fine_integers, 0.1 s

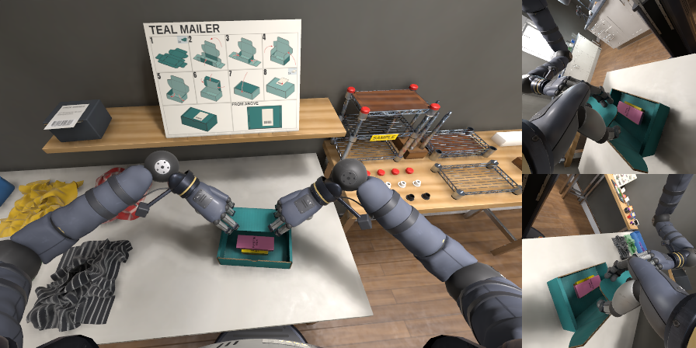R 390 -70 197, 19 23 -96, -52 85 10, 47, tips 15 16 125, 24 78 126, 6 79 125, -10 40 66, -21 39 59. L 401 107 197, 16 -25 -96, 63 77 -10, 48, tips 15 -16 124, 24 -78 125, 6 -79 125, -10 -41 66, -21 -39 59. Base. Head 0 50. Camera 127 0 736, 64 0 -77, 0 -100 0
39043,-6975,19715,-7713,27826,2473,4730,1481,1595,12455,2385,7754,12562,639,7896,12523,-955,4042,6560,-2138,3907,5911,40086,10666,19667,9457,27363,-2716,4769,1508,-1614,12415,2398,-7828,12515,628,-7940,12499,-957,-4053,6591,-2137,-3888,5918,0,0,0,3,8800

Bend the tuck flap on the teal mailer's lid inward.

38441,-9052,21443,-8009,27312,2583,2912,1589,2767,12248,2288,7118,12466,572,7205,12425,-955,4042,6266,-2088,3908,5666,39734,12738,21506,9713,26839,-2926,2987,1565,-2783,12268,2301,-7194,12414,632,-7327,12356,-957,-4053,6340,-2078,-3887,5661,-1,0,-3,-21,8777
